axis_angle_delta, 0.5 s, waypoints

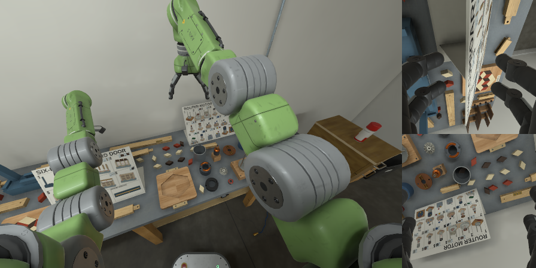R 636 50 546, 0 0 -100, 0 100 0, 126, tips 18 -74 147, 18 74 147, -18 74 147, -18 -74 147. L 529 565 291, -35 20 -91, -90 -34 28, 55, tips 18 36 147, 18 -35 147, -18 -35 147, -18 35 147. Base. Head 0 45. Camera 117 3 834, 71 0 -71, 0 -100 0

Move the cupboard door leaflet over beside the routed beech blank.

right position: 0.0 0.0 -0.1
left position: -0.9 0.5 -2.5; rotation: -0.10 0.06 -0.99 0.4; gripper: 5.6; thumb: 0.0 0.0 0.0; index: 0.0 -0.1 0.0; middle: 0.0 -0.1 0.0; ring: 0.0 0.1 0.0
base: 0.0 0.0 0.0
